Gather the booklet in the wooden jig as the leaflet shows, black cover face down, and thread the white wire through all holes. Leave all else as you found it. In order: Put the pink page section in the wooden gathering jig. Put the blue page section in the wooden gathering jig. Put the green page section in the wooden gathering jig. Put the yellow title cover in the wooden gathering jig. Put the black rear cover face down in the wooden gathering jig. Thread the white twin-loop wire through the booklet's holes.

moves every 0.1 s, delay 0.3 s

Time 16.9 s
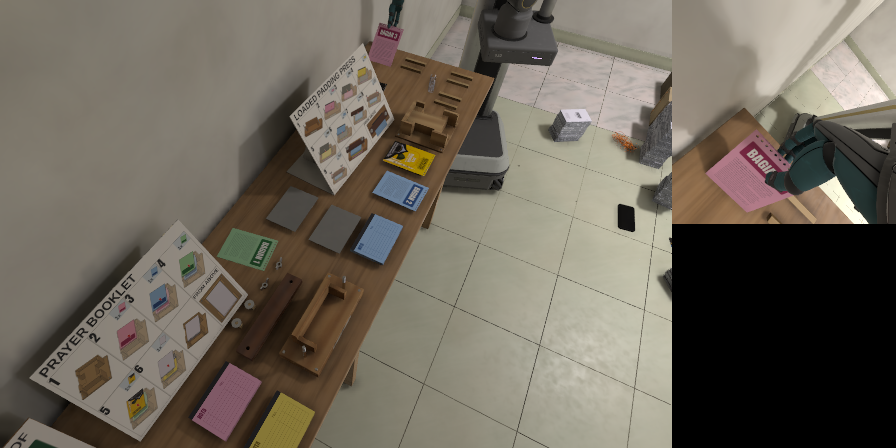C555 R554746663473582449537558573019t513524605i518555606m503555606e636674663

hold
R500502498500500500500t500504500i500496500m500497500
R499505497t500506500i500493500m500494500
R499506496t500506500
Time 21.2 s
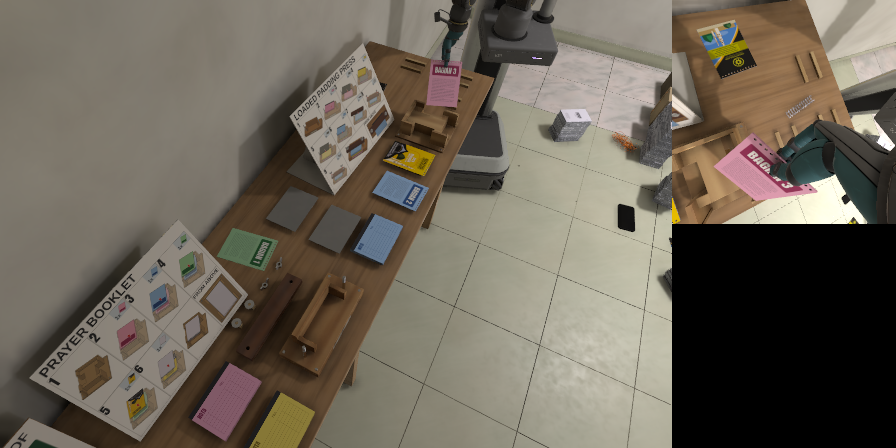C555 R594728573492571430504571571000t513534605i518544606m503545605e656669641

B509515485
B511518482
B513521479
B515524476
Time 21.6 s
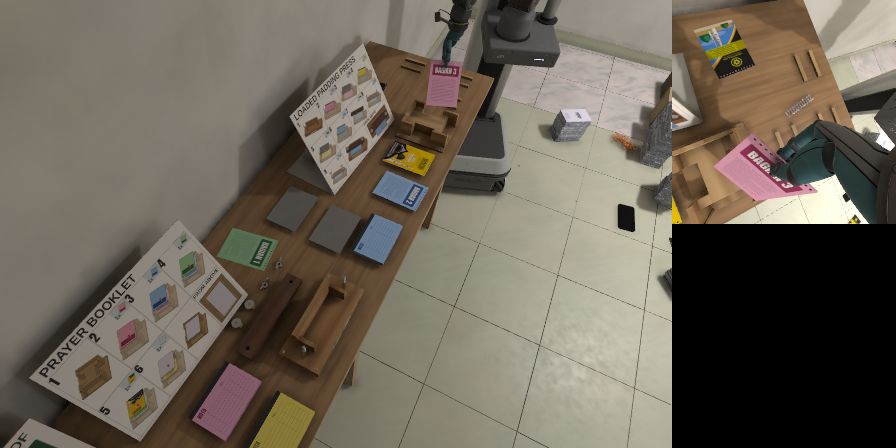C555 R595728573490571430506571571000t513534605i518544606m503545605e658669639

B517528473
B519531469
B522533466
B524536463
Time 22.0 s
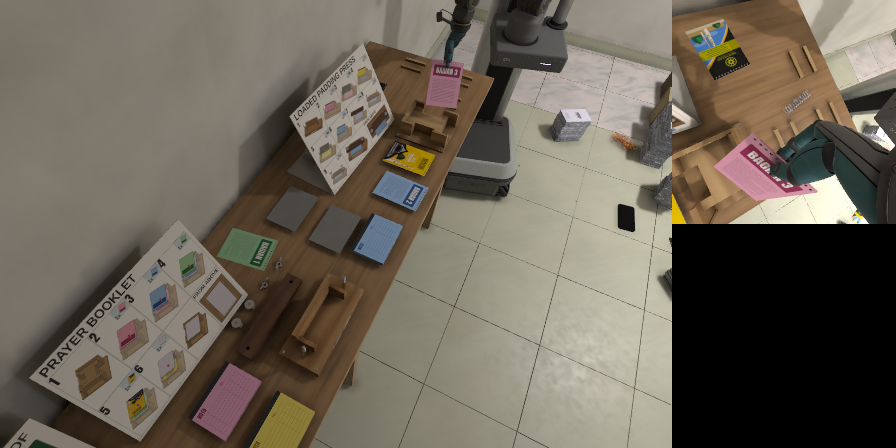C555 R595728572486571431510571570000t513534605i518544606m503545605e663669635

Rt503512496 B525539461
B527542458
B529544456
B530546453
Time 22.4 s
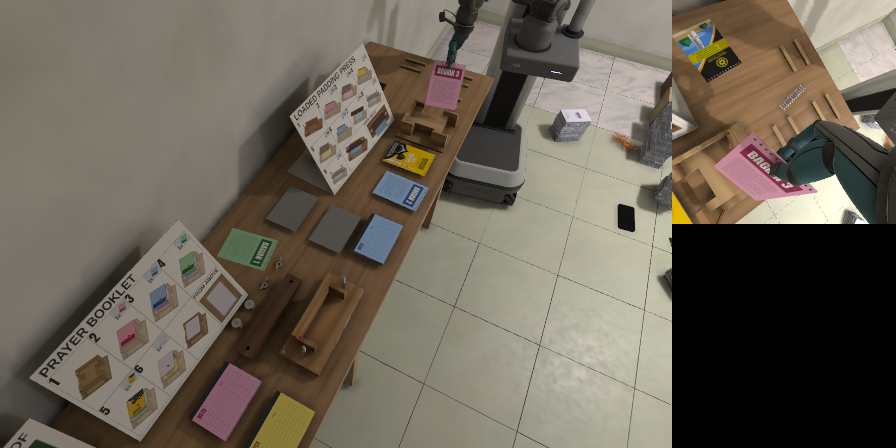C555 R597728570479571433518571569000t513534605i518544606m503545605e670669626

B532548450
B534550448
B535553447
B536555445
